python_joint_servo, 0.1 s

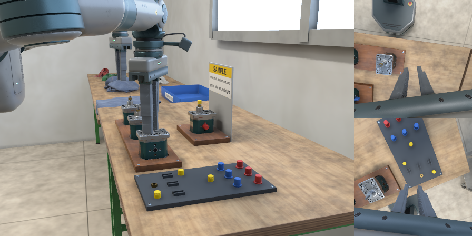R joints 106 67 -100 128 98 -89 -88, 460 -343 148, -1 2 -100, -54 -84 -1, 25. L joints 105 61 -94 126 -78 94 81, 471 309 185, -1 0 -100, -28 96 0, 25. Torso joints 721. Base. Camera 310 -1114 368, 26 93 -25, 96 -27 -1
right.servo_j([1.853, 1.171, -1.752, 2.226, 1.715, -1.556, -1.530])
right.gripper.move(0.025)
left.servo_j([1.838, 1.067, -1.633, 2.197, -1.361, 1.639, 1.414])
left.gripper.move(0.025)
torso.move(0.721)
base.move(0.000, 0.000, 0.000)

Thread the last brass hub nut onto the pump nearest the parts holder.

right.servo_j([1.764, 1.256, -1.788, 2.204, 1.605, -1.506, -1.792])
left.servo_j([1.840, 1.010, -1.649, 2.197, -1.361, 1.611, 1.694])
